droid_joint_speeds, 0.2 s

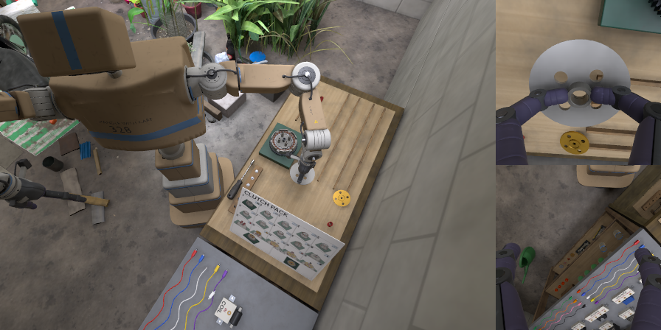R joints 143 27 -112 105 -84 46 71, 340 -228 1274, 0 0 -100, 0 100 0, 126, tips 0 -74 146, 0 74 147. L joints 75 89 -98 92 -66 -2 64, 240 592 944, 1 2 -100, -87 49 0, 20, tips 0 20 129, 0 -17 130. Torso joints 629. Base. Camera 593 342 1961, -39 2 -92, 13 99 -4

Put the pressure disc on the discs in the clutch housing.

[0.00, 0.00, 0.00, 0.00, 0.00, 0.00, 0.00, 0.00, 0.000, 0.000, 0.000, 0.000, 0.000, 0.000, -0.09, 0.73, 0.05, 0.92, -0.01, -0.16, -0.08, 0.96, 0.000, 0.000, 0.000, 0.000, 0.006, -0.003, 0.000, 0.000, 0.000, 0.00]
